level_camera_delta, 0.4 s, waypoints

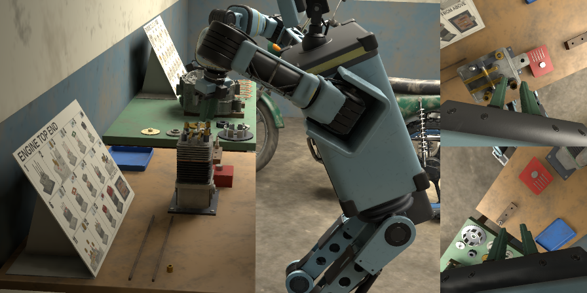R 14 444 2024, 0 100 0, -64 0 -77, 25. L -25 493 1739, -16 98 14, 66 -1 75, 25. Base. Camera 760, 1 32 95, 100 -3 0

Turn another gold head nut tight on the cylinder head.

R500500500500500500500 L503501498494414485500
